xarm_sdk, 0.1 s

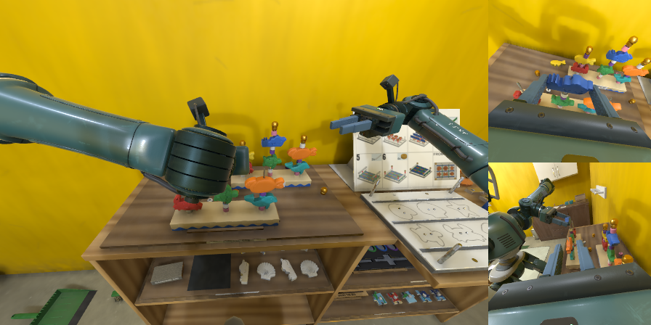R 511 -271 272, -14 98 -15, 99 15 0, 27. L 447 31 216, 86 -1 -51, 0 -100 1, 81. Base. Camera 119 -5 410, 86 -4 -52, -5 -100 0
right.set_servo_cartesian([510.7, -270.9, 272.1, 179.4, -81.2, 99.0])
right.set_gripper_position(210)
left.set_servo_cartesian([447.3, 30.6, 216.1, 178.4, -59.4, 1.5])
left.set_gripper_position(623)
base.move(0.0, 0.0, 0.0)

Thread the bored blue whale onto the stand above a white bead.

right.set_servo_cartesian([510.7, -270.9, 272.3, 179.4, -81.2, 99.0])
left.set_servo_cartesian([447.2, 30.7, 196.3, 179.2, -59.3, 0.8])
left.set_gripper_position(600)
